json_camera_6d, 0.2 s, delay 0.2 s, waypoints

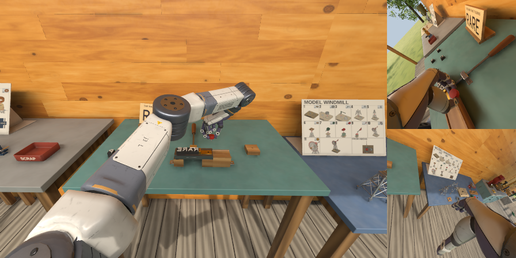R 475 69 190, 0 88 47, 67 -35 65, 96, tips 15 -12 123, 21 106 124, 4 106 125, -13 107 122, -28 104 102. L 81 28 732, -1 88 48, 99 6 -10, 18, tips 15 -30 124, 24 -64 125, 6 -62 125, -10 -43 56, -22 -42 51. Head 42 28. Camera 482, 0 -88 -47
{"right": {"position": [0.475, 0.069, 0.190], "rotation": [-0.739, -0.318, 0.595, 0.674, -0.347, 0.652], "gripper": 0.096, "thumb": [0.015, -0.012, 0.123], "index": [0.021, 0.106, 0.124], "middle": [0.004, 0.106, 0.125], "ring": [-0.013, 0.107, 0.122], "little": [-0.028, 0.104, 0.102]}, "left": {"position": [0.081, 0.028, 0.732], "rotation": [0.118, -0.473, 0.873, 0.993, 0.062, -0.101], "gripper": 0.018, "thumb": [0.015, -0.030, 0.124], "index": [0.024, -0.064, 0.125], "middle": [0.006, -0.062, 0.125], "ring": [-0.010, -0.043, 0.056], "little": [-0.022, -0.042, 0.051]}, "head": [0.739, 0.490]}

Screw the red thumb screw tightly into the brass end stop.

{"right": {"position": [0.475, 0.069, 0.190], "rotation": [-0.734, -0.321, 0.599, 0.679, -0.345, 0.648], "gripper": 0.096, "thumb": [0.015, -0.012, 0.123], "index": [0.021, 0.106, 0.124], "middle": [0.004, 0.106, 0.125], "ring": [-0.013, 0.107, 0.122], "little": [-0.028, 0.104, 0.102]}, "left": {"position": [0.070, 0.048, 0.692], "rotation": [-0.422, -0.434, 0.796, 0.907, -0.199, 0.372], "gripper": 0.004, "thumb": [0.017, -0.046, 0.119], "index": [0.023, -0.054, 0.122], "middle": [0.006, -0.054, 0.121], "ring": [-0.011, -0.043, 0.056], "little": [-0.021, -0.041, 0.052]}, "head": [0.739, 0.490]}
